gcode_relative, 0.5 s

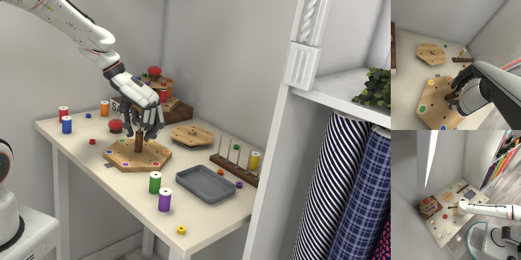R 533 -116 84, -2 1 -100, 30 -95 -1, 33, tips 21 39 177, 34 93 178, 9 94 178, -14 58 94, -31 56 84. Camera -412 -619 587, 86 30 -41, 37 -92 12

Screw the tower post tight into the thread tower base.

G91 G1 X-2.2 Y2.7 Z-0.7 A-0.1 B0.0 C35.4 S32.9
